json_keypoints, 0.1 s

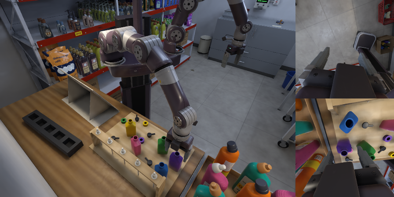R 571 -63 137, -1 -1 -100, -85 -53 1, 78. L 239 500 295, 0 0 -100, 0 -100 0, 94. Base. Camera 881 -333 762, -71 30 -64, 39 92 1
{"right": {"points": [571.8, -61.8, 256.5, 612.7, -36.6, 136.1, 529.6, -88.5, 136.9]}, "left": {"points": [239.0, 500.1, 414.8, 238.8, 442.8, 294.9, 238.8, 556.8, 294.7]}, "base": [0.0, 0.0, 0.000]}

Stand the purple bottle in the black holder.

{"right": {"points": [571.1, -58.8, 225.1, 612.3, -33.2, 104.9, 528.7, -84.3, 105.3]}, "left": {"points": [239.0, 500.0, 414.7, 238.9, 442.9, 294.8, 238.9, 556.9, 294.7]}, "base": [0.0, 0.0, 0.001]}
